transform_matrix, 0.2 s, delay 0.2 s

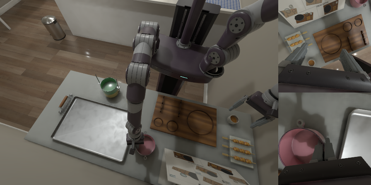R 571 -37 39, 29 16 -94, 47 -88 -1, 8. L 277 368 322, 28 -15 -95, -41 -91 2, 94. Base. Camera 636 23 890, -43 -21 -88, -42 91 -1
right matrix: 0.833 0.473 0.289 0.571 0.444 -0.881 0.163 -0.037 0.331 -0.008 -0.943 0.039; gripper: 0.008
left matrix: 0.865 -0.413 0.285 0.277 -0.385 -0.910 -0.150 0.368 0.321 0.020 -0.947 0.322; gripper: 0.094
base: 0.000 0.000 0.000

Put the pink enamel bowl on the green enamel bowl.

right matrix: 0.783 0.562 0.269 0.552 0.527 -0.827 0.195 -0.058 0.332 -0.011 -0.943 0.118; gripper: 0.000
left matrix: 0.865 -0.413 0.285 0.277 -0.386 -0.910 -0.150 0.368 0.321 0.020 -0.947 0.322
